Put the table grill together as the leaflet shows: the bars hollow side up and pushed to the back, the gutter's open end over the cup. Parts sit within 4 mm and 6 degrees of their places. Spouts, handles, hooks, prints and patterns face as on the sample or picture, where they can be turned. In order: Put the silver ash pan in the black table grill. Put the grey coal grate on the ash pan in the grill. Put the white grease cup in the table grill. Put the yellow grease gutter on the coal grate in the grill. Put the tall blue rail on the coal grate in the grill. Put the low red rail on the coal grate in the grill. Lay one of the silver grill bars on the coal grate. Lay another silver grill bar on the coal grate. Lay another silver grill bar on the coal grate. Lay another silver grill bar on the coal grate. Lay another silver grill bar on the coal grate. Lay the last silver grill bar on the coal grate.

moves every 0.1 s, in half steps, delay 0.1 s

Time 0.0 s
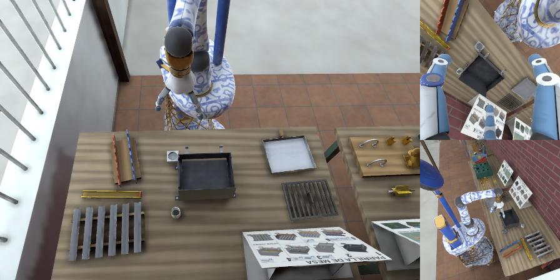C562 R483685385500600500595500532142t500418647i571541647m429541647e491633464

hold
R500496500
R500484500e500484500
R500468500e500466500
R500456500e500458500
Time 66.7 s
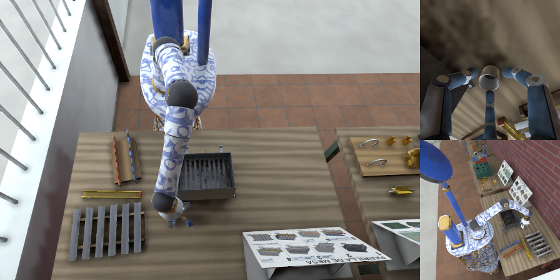C562 R477773313507599510408510463053t500466647i530517646m470517647e485662371

R500502500
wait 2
Rt500503500i498499500m502498500
Rt500505500i496498500m504497500
Rt500505500
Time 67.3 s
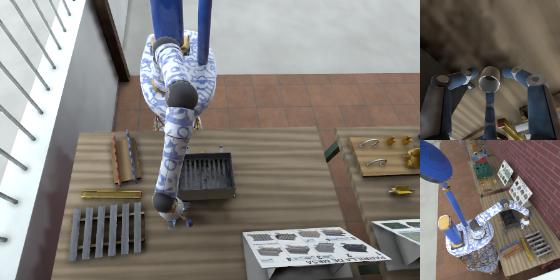C562 R477773313507599510408510463052t500466647i529517646m471517647e485662371

Rt500505500i496498500m504498500
Rt500505500i496498500m504498500
Rt500505500i496498500m504498500
Rt500505500i496498500m504498500
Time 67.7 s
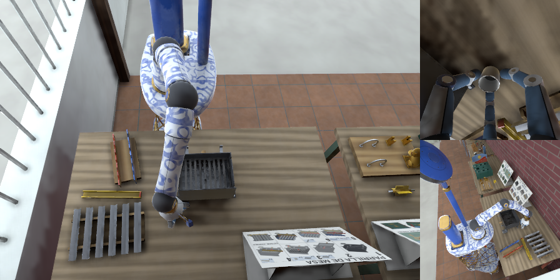C562 R477773313507599510408510463040t500473647i525514646m475514647e485662371

Rt500505500i496498500m504498500
Rt500500499i501500500m504498500
Rt500502500i499499500m501499500
Rt500508497i491494496m508495496
Rt500513495i484491493m513492493
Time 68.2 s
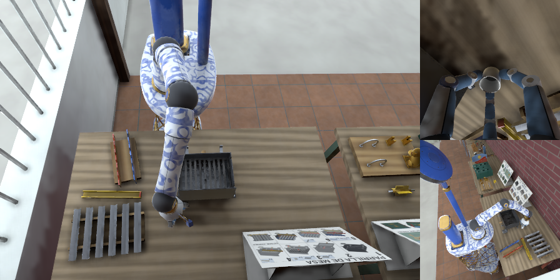C562 R477773313507599510408510463033t500476647i523514647m479512647e485662371

Rt500513495i485491493m514492493
Rt500512495
hold
Ri486490493
hold
R500498500
R500486500
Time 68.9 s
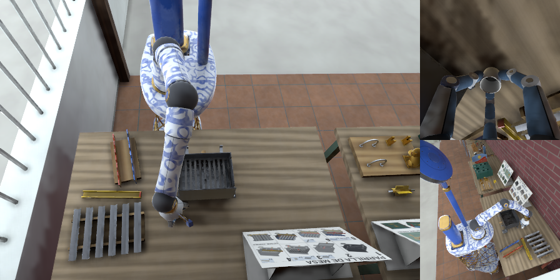C562 R477773313507599510408510463030t500478646i522513646m480511646e485662371

R500470500
R500446500
R500422500
R499406502
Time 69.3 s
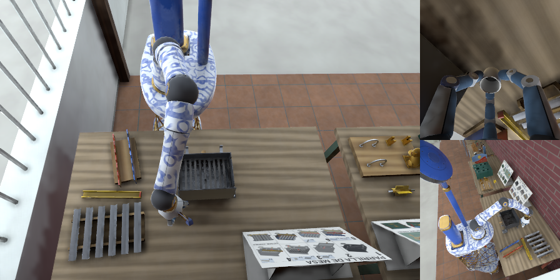C562 R477764313507599509408510463030t500478646i522513646m480511646e485658372

R498398503t500513495i483490492m515491493e507448531
R491396511t500515493i481488490m517490491
R482404526500498500500t500516492i479487489m519489490
R463428550500494500500
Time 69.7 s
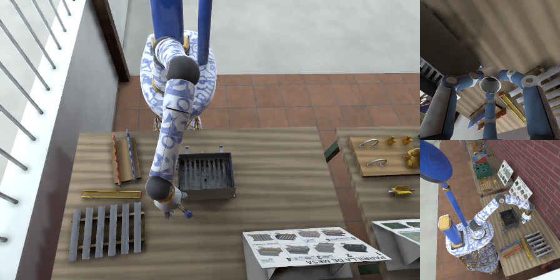C562 R476742315507599509408510462030t500479646i521513646m480511646e486646379

R449460569500492500500t500515493i480487489
R445488581500492500500
R447508591500492500500
R461516596500490500500
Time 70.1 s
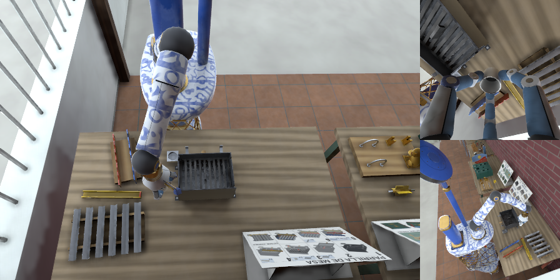C562 R465735331507599508410510457030t500479646i521513646m480511646e481631390

R477518601500490500500
R499518603500490500500
R517518602499490502500
R531522597499490502500
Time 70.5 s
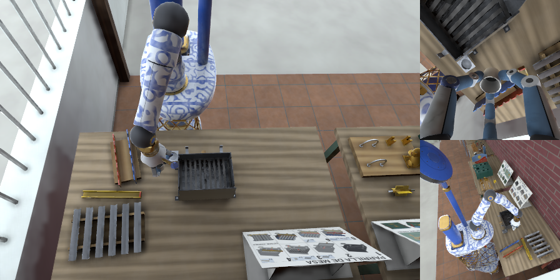C562 R462740353507599507414510451030t500479646i521513646m480511646e478621401

R537530592500492500500
R531544575503494500500
R523556556503496500500
R516558535500496500500
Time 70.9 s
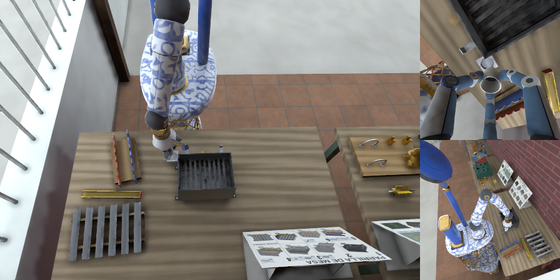C562 R469748371507600507417509446030t500479646i521513646m480511646e478617409

R506550518
R502534507
R500520500
R500510500t500513495i483488491m516491492
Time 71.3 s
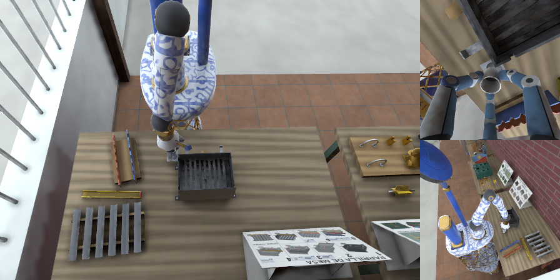C562 R471758375506600507417509444030t500479646i521513646m480511646e478621402

Rt500510496i486490493m513493494
R500500500
hold
hold
R500514497
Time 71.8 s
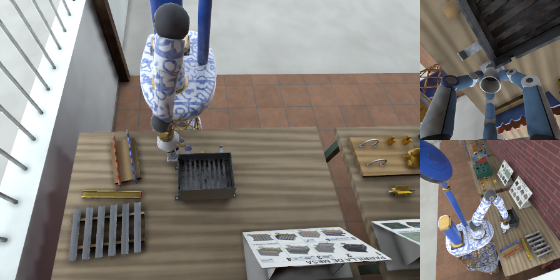C562 R470758375506600507417509445030t500478646i522513646m480512646e478622401

R499526494
R499528494
R501522498
R500512500
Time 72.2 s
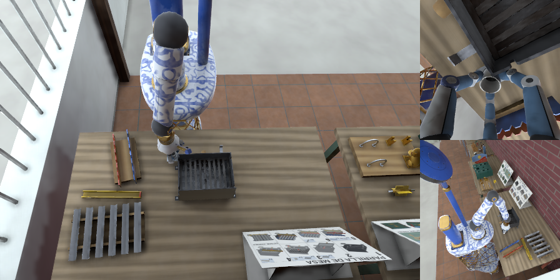C562 R470764374506600507417509445030t500478646i522513646m480512646e477625396

hold
hold
Rt500508497i489493495m510495496
Rt500503499i496497499m504498499
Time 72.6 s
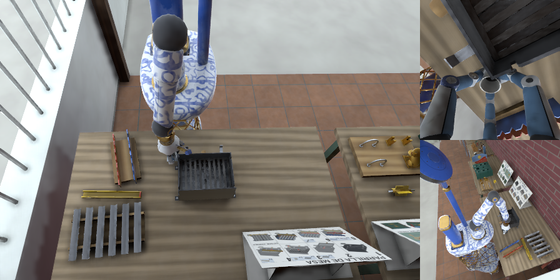C562 R470764374506600507417509445030t500478646i522513646m480512646e477626395

Rt500499500i501500500m499500500
Rt500499500i501501500m499501500
Rt500498500i501501500m498501500
Rt500498500i501501500m498501500
Rt500493500i504502500m495503500
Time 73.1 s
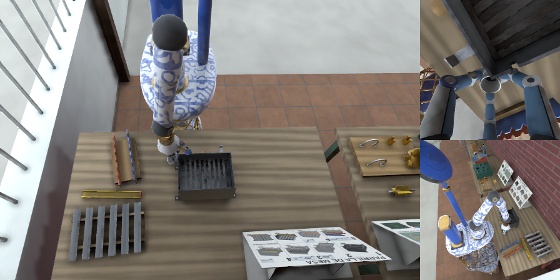C562 R470764374506600507417509445035t500476647i524514647m478513646e477626395

hold
Ri502501500
Rm498501500
R500498500i500499500
R500492500
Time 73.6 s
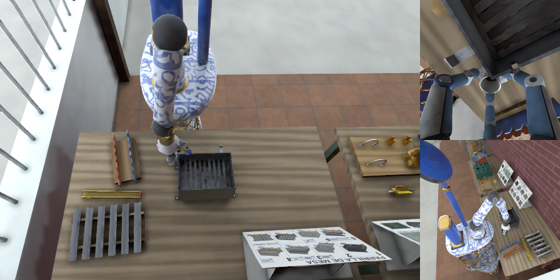C562 R470764374506600507417509445046t500469647i527516647m474515646e477626395

R498484499
R498474499
R500470497
R500476497
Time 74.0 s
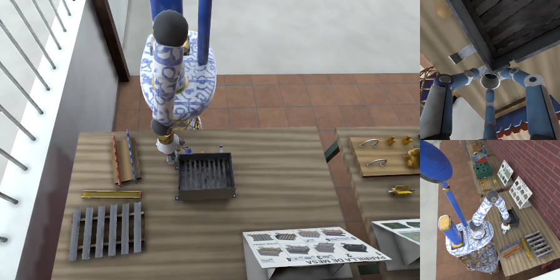C562 R470761374506600507417509445046t500469647i527515647m473516646e477624398

R500486497
R498494499
hold
hold
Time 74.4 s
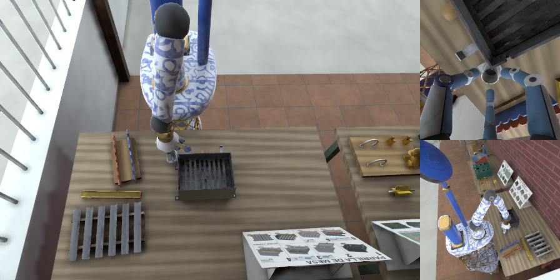C562 R470758373506600507417509445046t500469647i527515647m473516646e478622401

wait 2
R500486500t500506500i495497500m504497500
R497474498500498500500t500512500i490494500m509494500
R475472486499488502500t500512500i489494500m510494500
R452478470498478503500t500503499i496498499m504498499
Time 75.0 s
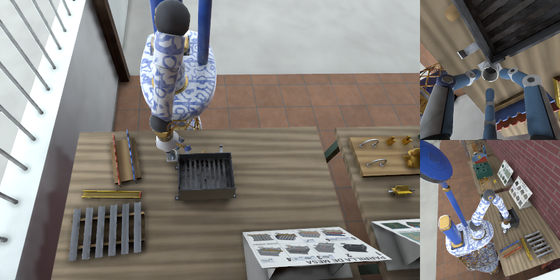C562 R470755373506600507418509444036t500475647i523513647m477513647e478620403

R436492458498470503500t500508497i489494495m510494496
R426502452495466504500t500501500i499500500m501500500e476518469
R421508449494464505500t500506499i493496498m506497498
R421510449494464505500t500509496i489493494m511494494
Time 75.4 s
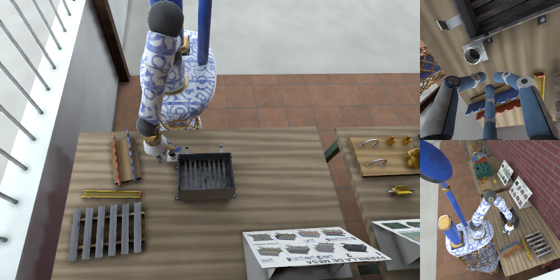C562 R457752365503600505431506428016t500484645i513508645m486508645e474621401

R423512450495464504500t500500501i501500501m499500501
R421512451493462502500t500495502i506504503m495503503
R421514451490462503500t500493503
R423516450490464503500m497502502
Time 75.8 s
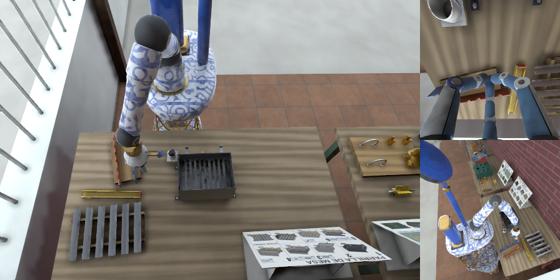C562 R439755354500600502454501411012t500485646i512506645m487507645e464626393

R424518451493464502500
R426522452493464502500
R430526456492466501500
R438530462493470499500
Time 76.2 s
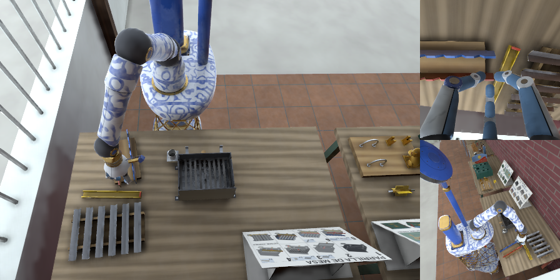C562 R422759343499600496480496402020t500482647i515509646m484509647e451633387

R454534472493476499500
R469536481494482501500
R485530491497490500500
R495520496
